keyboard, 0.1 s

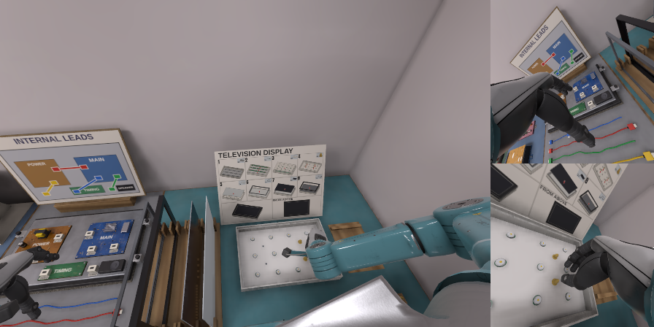R 220 696 281, 0 100 0, 44 0 90, 14, tips 16 32 124, 24 61 125, 6 61 125. L -448 505 132, 0 100 0, 35 0 -94, 96, tips 15 12 123, 21 -106 124, 4 -106 125. Base. Head -20 45. Camera 751, 0 70 71, 100 0 0

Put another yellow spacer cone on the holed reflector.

R> d4 r9 s2 z7 thumb 0 -2 0 index 0 2 0 middle 0 2 0
